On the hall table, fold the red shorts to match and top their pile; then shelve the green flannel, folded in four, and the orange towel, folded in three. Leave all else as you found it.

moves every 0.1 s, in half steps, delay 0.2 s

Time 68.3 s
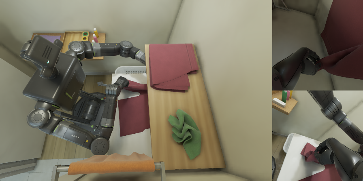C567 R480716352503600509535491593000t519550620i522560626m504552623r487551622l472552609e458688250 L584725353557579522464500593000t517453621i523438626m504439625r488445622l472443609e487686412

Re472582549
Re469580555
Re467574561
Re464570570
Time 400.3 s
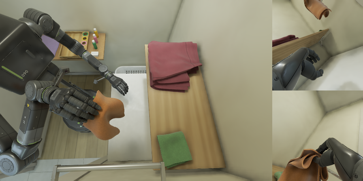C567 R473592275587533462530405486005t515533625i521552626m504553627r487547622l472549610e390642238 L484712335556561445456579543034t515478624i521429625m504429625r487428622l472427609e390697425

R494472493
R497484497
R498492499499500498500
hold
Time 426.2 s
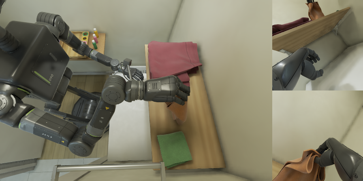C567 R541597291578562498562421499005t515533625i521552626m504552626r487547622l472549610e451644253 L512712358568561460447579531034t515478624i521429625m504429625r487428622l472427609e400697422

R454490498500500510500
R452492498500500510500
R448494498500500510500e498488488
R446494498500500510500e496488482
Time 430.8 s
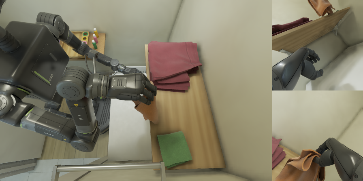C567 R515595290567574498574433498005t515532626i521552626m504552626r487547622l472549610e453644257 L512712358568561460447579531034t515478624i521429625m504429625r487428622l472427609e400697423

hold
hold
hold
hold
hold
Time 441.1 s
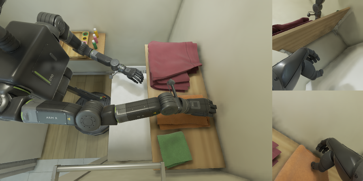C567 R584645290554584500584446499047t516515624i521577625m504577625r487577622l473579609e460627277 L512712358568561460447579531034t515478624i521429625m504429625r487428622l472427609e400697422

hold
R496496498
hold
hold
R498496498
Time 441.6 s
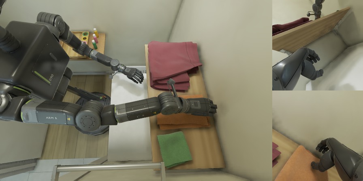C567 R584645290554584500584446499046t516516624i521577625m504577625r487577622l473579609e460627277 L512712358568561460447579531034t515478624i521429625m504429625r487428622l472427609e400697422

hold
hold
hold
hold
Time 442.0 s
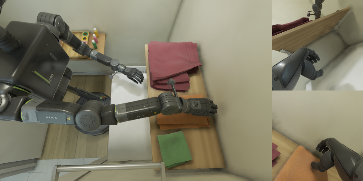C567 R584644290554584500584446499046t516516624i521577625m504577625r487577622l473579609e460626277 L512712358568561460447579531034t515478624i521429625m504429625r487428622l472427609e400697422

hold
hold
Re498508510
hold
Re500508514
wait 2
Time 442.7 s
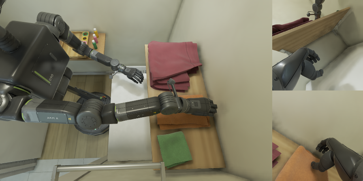C567 R584644290555584500584445499046t516516624i521577625m504577625r487577622l473579609e460628279 L512712358568561460447579531034t515478624i521429625m504429625r487428622l472427609e400697422

hold
R494486498500502496500t499495500i500505500m500505500r500505500l500505500
R490472498500502494500t499493500i500507500m500507500r500507500l500508500
R482460498500504492500e494524468
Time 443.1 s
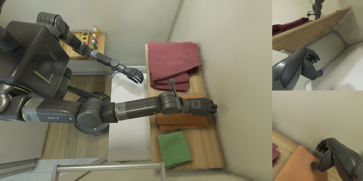C567 R584644290555584500584445499046t516516624i521577625m504577625r487578622l473579609e460628280 L512713358568561460447579531034t515478624i521429625m504429625r487428622l472427609e400697422

R476452500500504488500e492528460
R468454502500504484500e488542460
R460456502500504484500r500501500e486548466
R450468500498506484500e482554464
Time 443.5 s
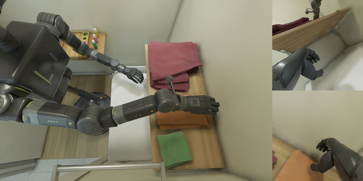C567 R581636291560580498580440497059t515510624i521584625m504584625r487584622l473587609e459633274 L512713358568561460447579531034t515478624i521429625m504429625r487428622l472427609e400697422

R442476502498506484500
R432484503498506484500
R424486503500506484500
R418488503500508484500
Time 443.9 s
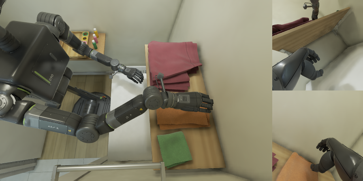C567 R571630291569572494572431495060t515509624i521584625m504584625r487585622l473587609e455644266 L512712358568561460447579531034t515478624i521429625m504429625r487428622l472427609e400697422

R416490503498508484500e466552468
R416494505498506484500e466546468
R416498505498506486500e464546472
R420500505498506488500
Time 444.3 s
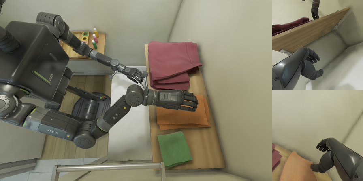C567 R555628292577564490563423492060t515509624i521584625m504584625r487585622l473587609e449656261 L512712358568561460447579531034t515478624i521429625m504429625r487428622l472427609e400697422

R428500503498506488500
R454500502
hold
hold
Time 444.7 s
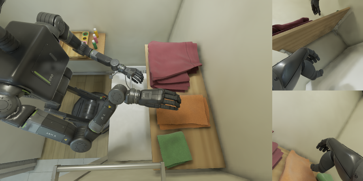C567 R540627293582556487555417490060t515509624i521584625m504584625r487585622l473587609e440667256 L512712358568561460447579531034t515478624i521429625m504429625r487428622l472427609e400697422

hold
R498498498
hold
hold
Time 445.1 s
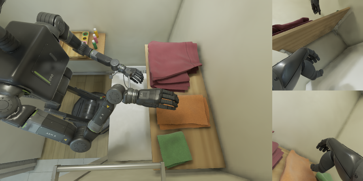C567 R540628293582556486555417491060t515509624i521584625m504584625r487585622l473587609e441667256 L512712358568561460447579531034t515478624i521429625m504429625r487428622l472427609e400697422

R468504500500502498500
R438508501498504494500
R418512503498506492500e462538486
R414514503498506492500e460536486
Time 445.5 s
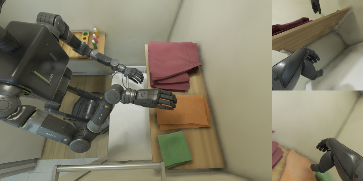C567 R534628293582555485554416490060t515509624i521584625m504584625r487585622l473587609e438670255 L513713358568561460447579531034t515478624i521429625m504429625r487428622l472427609e400697422

R418518505498506494500
R424522505498506494500
R432524503498506494500
R438528503500506494500
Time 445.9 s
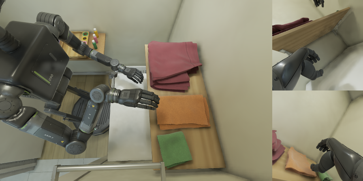C567 R518632294584550481549414489060t515509624i521584625m504584625r487585622l473587609e430677254 L512712358568561460447579531034t515478624i521429625m504429625r487428622l472427609e400697422

R448530502500506494500e460528496
R456532502
R462540502498504498500
R464548502
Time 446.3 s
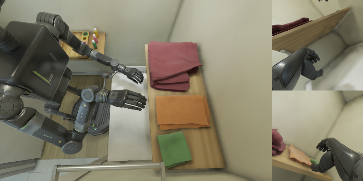C567 R508637294585547478545412488060t515509624i521584625m504584625r487585622l473587609e423682253 L512712358568561460447579531034t515478624i521429625m504429625r487428622l472427609e400697422

R466558502500502500500
R468564500500502502500e446524490
R474574500500504502500e444520490
R478576502e446518492
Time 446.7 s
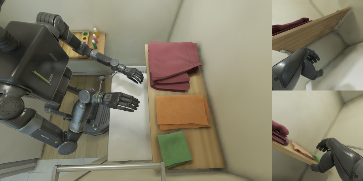C567 R500649295585547476545412488060t515509624i521584625m504584625r487585622l473587609e411689252 L512712358568561460447579531034t515478624i521429625m504429625r487428622l472427609e400697422

R484574502e450516494
R488564500e460512494
R494550500500502500500e472508496
R496538500
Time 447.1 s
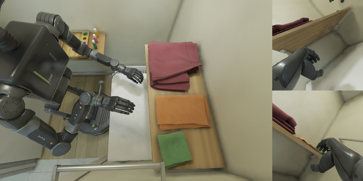C567 R497662295585547475545412487060t515509624i521584625m504584625r487585622l473587609e403691251 L512712358568561460447579531034t515478624i521429625m504429625r487428622l472427609e400697422

R500520500
hold
hold
hold
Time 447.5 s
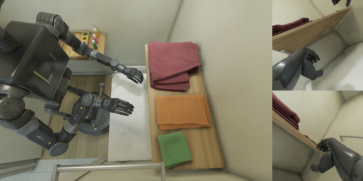C567 R496669295585547474545412487060t515509624i521584625m504584625r487585622l473587609e398693250 L512712358568561460447579531034t515478624i521429625m504429625r487428622l472427609e400697422

hold
hold
R502500498
hold
R502500498
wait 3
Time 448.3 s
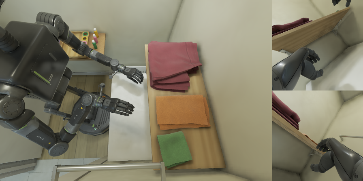C567 R497669295585547474545412487060t515509624i521584625m504584625r487585622l473587609e398693250 L512712358568561460447579531034t515478624i521429625m504429625r487428622l472427609e400697422

hold
hold
hold
hold
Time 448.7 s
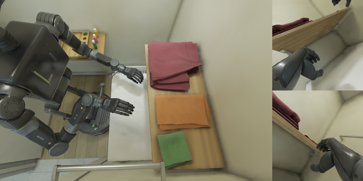C567 R497669295585547474545412487060t515509624i521584625m504584625r487585622l473587609e398693250 L512712358568561460447579531034t515478624i521429625m504429625r487428622l472427609e400697422

hold
hold
hold
hold
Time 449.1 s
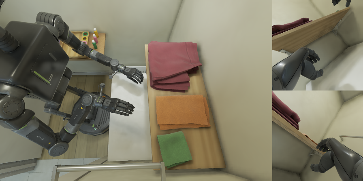C567 R497669295585547474545412487060t515509624i521584625m504584625r487585622l473587609e398693250 L512712358568561460447579531034t515478624i521429625m504429625r487428622l472427609e400697422

done
